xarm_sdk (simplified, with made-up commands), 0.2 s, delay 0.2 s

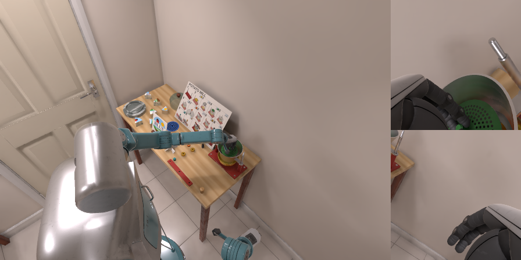R 458 -164 290, -2 2 -100, 95 32 -2, 40, tips 16 20 124, 24 75 125, 7 75 125. L 615 374 145, 5 2 -100, -90 -43 -5, 3, tips 15 -37 124, 24 -54 125, 7 -57 125. Base. Camera 211 -335 1211, 17 64 -75, 97 -25 0
right.set_servo_cartesian([458.1, -163.7, 290.2, -179.0, -1.4, 108.7])
right.set_gripper_position(356)
right.move_thumb(15.6, 19.5, 124.2)
right.move_index(23.9, 74.6, 125.5)
right.move_middle(6.8, 74.8, 125.3)
left.set_servo_cartesian([614.7, 373.6, 145.0, -176.9, -0.1, -64.2])
left.set_gripper_position(28)
left.move_thumb(15.3, -36.9, 124.3)
left.move_index(23.8, -53.6, 125.2)
left.move_middle(6.6, -56.7, 125.0)
base.move(0.0, 0.0, 0.0)

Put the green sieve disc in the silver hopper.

right.set_servo_cartesian([458.2, -163.8, 290.2, -179.0, -1.4, 108.7])
right.move_thumb(15.5, 19.7, 124.2)
right.move_index(23.7, 74.2, 125.5)
right.move_middle(6.7, 74.9, 125.3)
left.set_servo_cartesian([614.3, 372.3, 141.6, -177.0, 0.1, -64.2])
left.set_gripper_position(0)
left.move_thumb(15.7, -41.5, 123.2)
left.move_index(23.0, -50.9, 124.2)
left.move_middle(6.5, -53.7, 123.9)
base.move(0.0, 0.3, 0.0)
